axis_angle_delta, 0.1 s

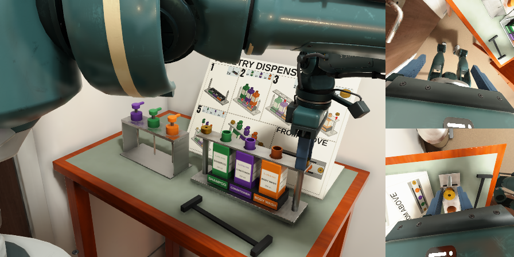R 356 -458 903, 0 0 -100, -92 39 0, 36. L 279 74 1136, 0 0 -100, 0 -100 0, 110. Base. Camera -291 -303 1257, 90 10 -42, 12 -99 1

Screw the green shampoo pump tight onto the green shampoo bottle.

right position: 0.1 0.2 1.5; rotation: 0.00 0.00 1.00 2.5; gripper: 5.2
left position: 0.0 0.0 0.0
base: 0.0 0.0 0.0
